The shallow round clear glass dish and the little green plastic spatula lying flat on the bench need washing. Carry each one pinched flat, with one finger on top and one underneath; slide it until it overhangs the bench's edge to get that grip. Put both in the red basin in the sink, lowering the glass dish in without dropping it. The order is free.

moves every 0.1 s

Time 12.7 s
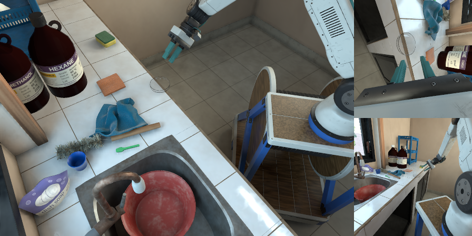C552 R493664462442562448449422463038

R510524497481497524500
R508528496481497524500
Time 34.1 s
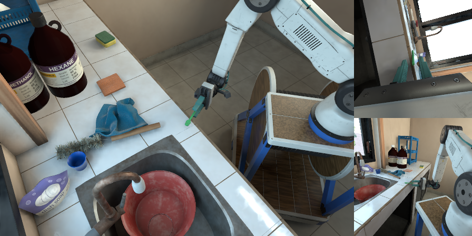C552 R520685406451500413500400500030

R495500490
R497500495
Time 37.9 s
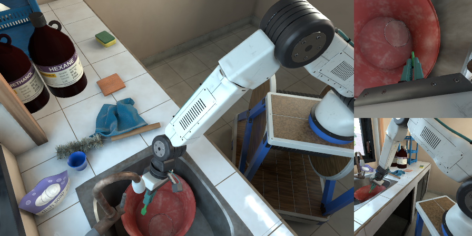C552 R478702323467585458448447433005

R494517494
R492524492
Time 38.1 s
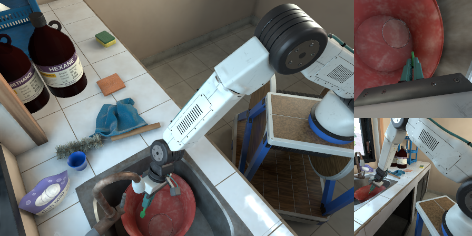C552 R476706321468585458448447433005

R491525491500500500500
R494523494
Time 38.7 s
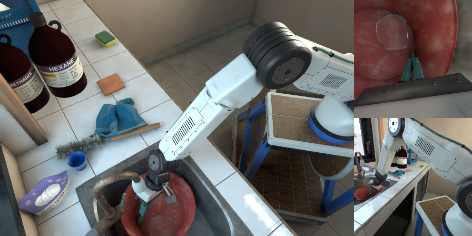C552 R474715319468585458448447433013

hold
hold
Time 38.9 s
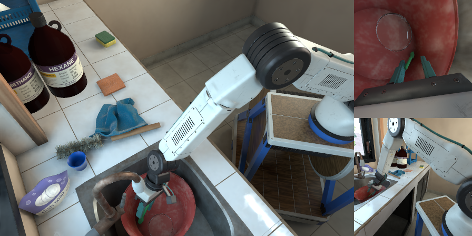C552 R474716319468585458448447433040

R501500500
R502503502502500499500
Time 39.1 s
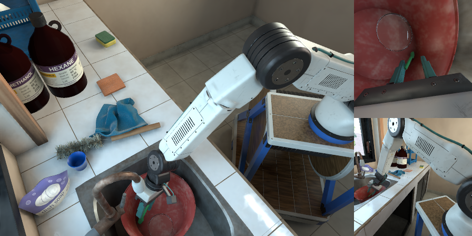C552 R474716319468585458448447433040

R503505503504500497500
R503506504504500496500
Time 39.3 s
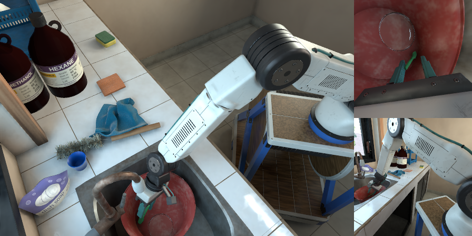C552 R475717320470587461447451431040

R503507505505500497500
R504508505505500497500
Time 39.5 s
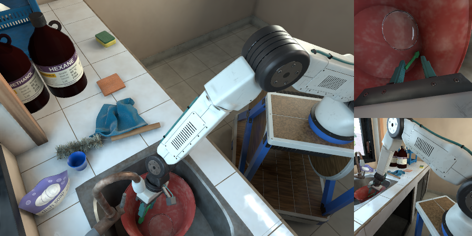C552 R476719321472589464446455429040

R504508504505500496500
R504508505505500496500
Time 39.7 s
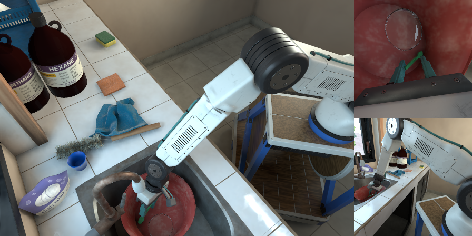C552 R477721322475591468444459427040

R503507504504500497500
R503507504504500497500
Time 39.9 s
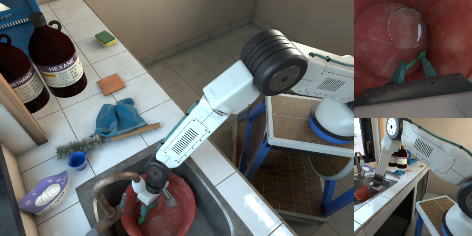C552 R477722323477593471444463426040

R504506505503500497500
R505504507502500499500
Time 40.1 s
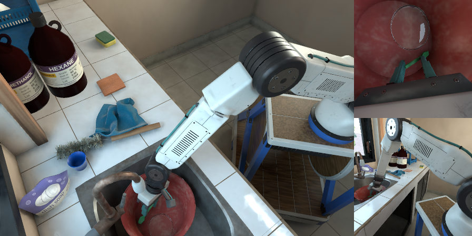C552 R478724324479594472443465426040

R506501508501500500500
hold
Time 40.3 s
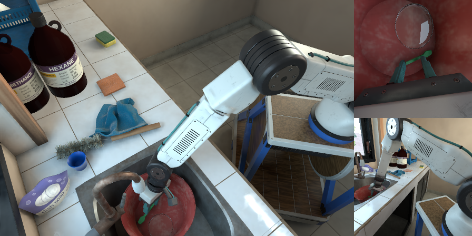C552 R479724326479594473443466425040

R501499502
hold
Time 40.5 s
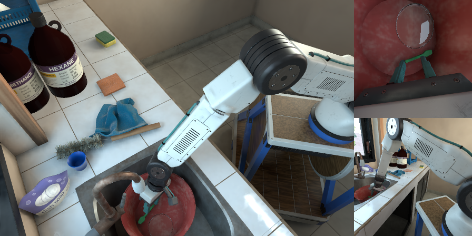C552 R479724326479594473443466425040

hold
R501491500
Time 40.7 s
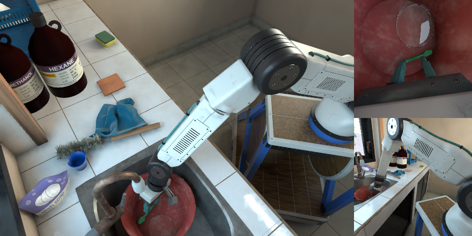C552 R479723326479594473443466425040

R502479501
R503466503
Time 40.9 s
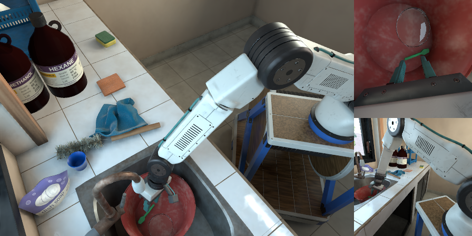C552 R480718326479594473443466425040

R505458505
R508450507
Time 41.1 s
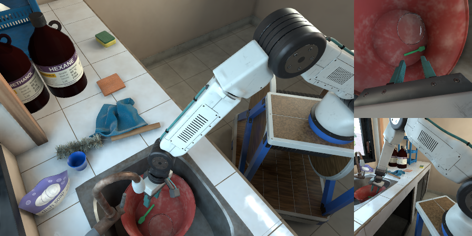C552 R481707328479594473443466425040

R510447509500500500505
R511446511
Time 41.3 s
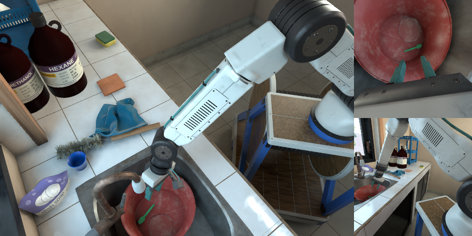C552 R484695330478594473443465425040

R513447512500500499519
R513450512
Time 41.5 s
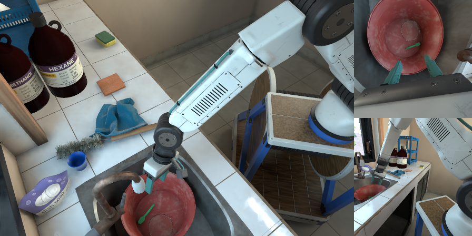C552 R486684333479594473443466426059

R512455511
R509466509
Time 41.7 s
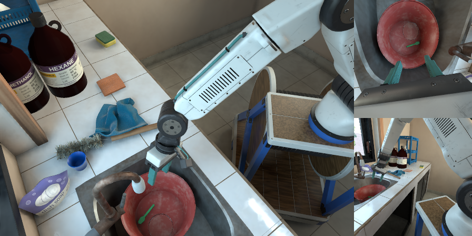C552 R489674335479594473443466426059

R507478506
R503490503
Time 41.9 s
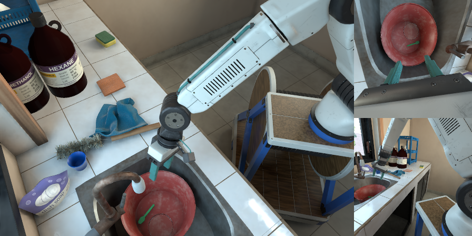C552 R490671336479594473443466426059

R501497501
hold
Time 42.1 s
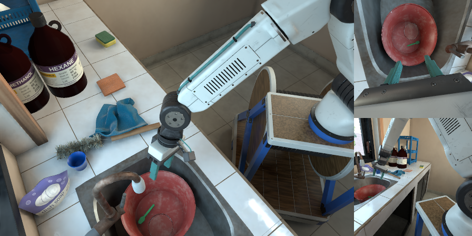C552 R490670336479594473443466425059

hold
hold
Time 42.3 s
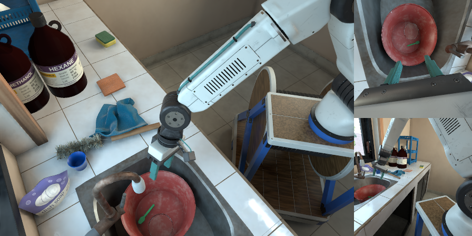C552 R490670336479594473443466425059

hold
hold
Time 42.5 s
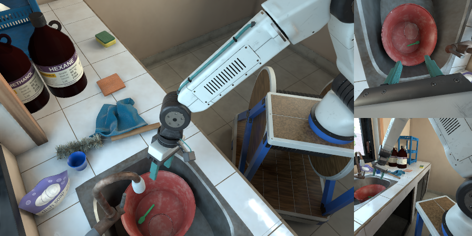C552 R490670336479594473443466425059

hold
hold
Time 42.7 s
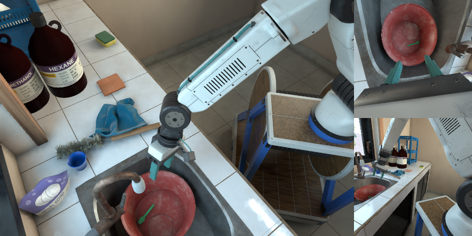C552 R490670336479594473443466425059

hold
hold
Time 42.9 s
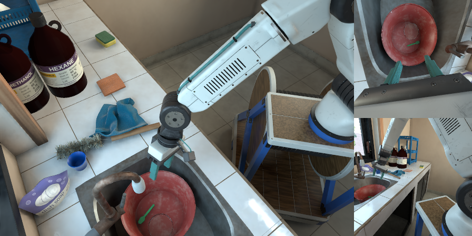C552 R490670336479594473443466425059

hold
hold
